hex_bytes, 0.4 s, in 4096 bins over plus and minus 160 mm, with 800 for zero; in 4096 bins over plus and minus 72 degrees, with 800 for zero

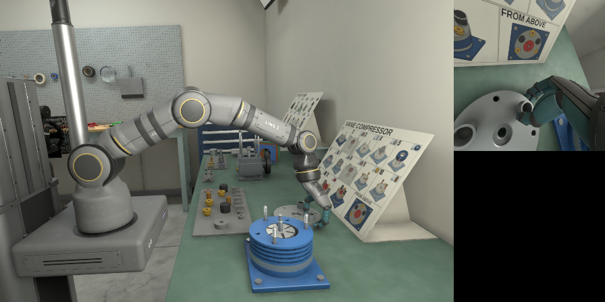R 226 344 691, -21 93 30, 54 37 -76, 27, tips 12 19 104, 20 58 106, 5 59 105. Base. Camera 368, -1 20 98, 100 4 0

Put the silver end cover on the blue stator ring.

7897044B0800800800D91800800800800800800800800800800800800
